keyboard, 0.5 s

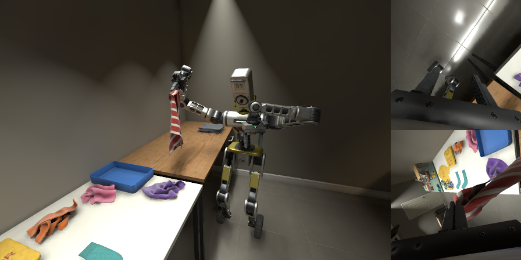R -141 54 1044, -39 57 -72, 28 82 50, 2. L 302 349 823, 0 100 -8, -100 0 -4, 66. Base. Camera 1430, -1 29 96, 100 3 0

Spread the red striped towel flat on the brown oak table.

R> a1 w1 L> a1 B 2 0 -4.6
